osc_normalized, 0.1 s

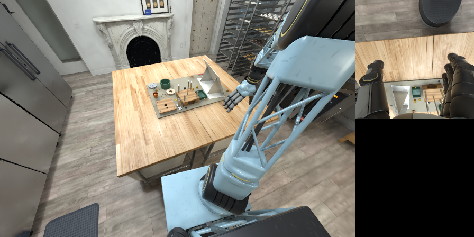R 489 -348 1237, 0 0 -100, 0 100 0, 152, tips 0 -92 176, 30 90 178, 0 90 178, -30 90 178. Base. Camera 14 185 1794, 62 -14 -77, -22 -98 0

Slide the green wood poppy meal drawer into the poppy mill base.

[0.000, 0.000, 0.000, 0.000, 0.000, 0.000, -1.00, 0.000, 0.000, 0.000, 0.000, 0.000, 0.000, 0.000, 0.000, 0.000, 0.000, 0.000, 0.000, 0.152, 0.002, 0.050]
